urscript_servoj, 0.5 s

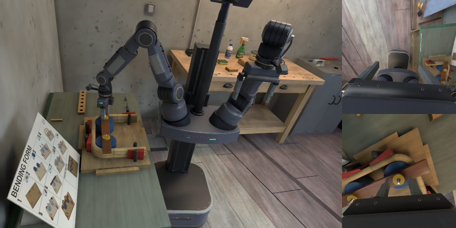R joints 40 13 -56 117 20 37 -8, 61 -539 866, 0 0 -100, -98 17 0, 48. L joints -41 35 -3 42 -15 115 33, 446 20 1259, 0 0 -100, 0 -100 0, 110. Torso joints 496. Base. Camera 1125 -388 1601, -83 16 -54, 9 98 16
servoj([0.7023, 0.2213, -0.9800, 2.0493, 0.3576, 0.6379, -0.1460]) # right
rq_move(145) # right
servoj([-0.7125, 0.6157, -0.0528, 0.7251, -0.2682, 2.0094, 0.5773]) # left
rq_move(0) # left
set_torso([0.496])
set_base([0.000, 0.000, 0.0000])

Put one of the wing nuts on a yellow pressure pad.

servoj([0.8592, 0.1501, -1.1118, 2.0665, 0.4091, 0.7123, -0.1787]) # right
rq_move(186) # right
servoj([-0.7126, 0.6167, -0.0528, 0.7235, -0.2682, 2.0099, 0.5773]) # left
